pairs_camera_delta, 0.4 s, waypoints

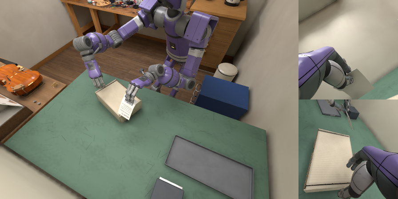R -287 -115 834, 6 46 88, 29 84 -46, 60, tips 15 9 125, 21 84 125, 4 84 125, -13 85 121. L -102 -4 687, -46 88 11, 37 8 93, 0, tips 15 -41 123, 21 -54 125, 5 -53 124, -12 -51 121. Base. Camera 747, 0 -60 -80

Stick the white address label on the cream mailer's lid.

R: position x=+2 y=+2 z=+0 grip=+1 thumb thumb_x=+0 thumb_y=+0 thumb_z=+0 index index_x=+0 index_y=+0 index_z=+0 middle middle_x=+0 middle_y=+0 middle_z=+0 ring ring_x=+0 ring_y=+0 ring_z=+0 | L: position x=-86 y=-84 z=+87 rotation rx=-4.4 ry=+1.4 rz=+9.4 thumb thumb_x=+0 thumb_y=-4 thumb_z=-1 index index_x=+0 index_y=+3 index_z=-1 middle middle_x=-1 middle_y=+2 middle_z=-1 ring ring_x=-1 ring_y=+0 ring_z=+0 | base forward=+0 left=+0 turn_left=+0.0
